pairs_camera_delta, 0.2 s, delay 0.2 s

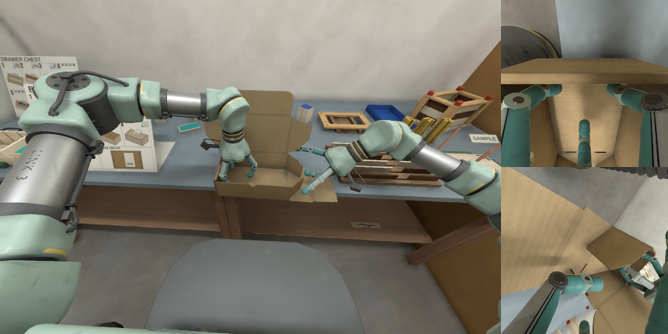R 189 36 563, -68 48 55, -73 -52 -44, 141, tips 0 19 127, 94 54 130, -94 54 130. L -49 23 579, 0 71 70, -42 -64 64, 71, tips 0 44 147, 38 -22 147, -38 -22 147. Base. Head 3 45. Camera 465, 0 -71 -71

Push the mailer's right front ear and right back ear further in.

R: position x=+9 y=-6 z=-5 rotation rx=-0.6 ry=+6.3 rz=-4.9 grip=+1 thumb thumb_x=+0 thumb_y=-1 thumb_z=+0 index index_x=+0 index_y=+0 index_z=+0 middle middle_x=+0 middle_y=+0 middle_z=+0 | L: position x=-7 y=+19 z=+21 rotation rx=+0.1 ry=+0.0 rz=-0.1 grip=+1 thumb thumb_x=+0 thumb_y=+0 thumb_z=+1 index index_x=+0 index_y=+0 index_z=+0 middle middle_x=+0 middle_y=+0 middle_z=+0 | base forward=+0 left=+0 turn_left=+0.0 | head pan=-0.1 tilt=+0.0
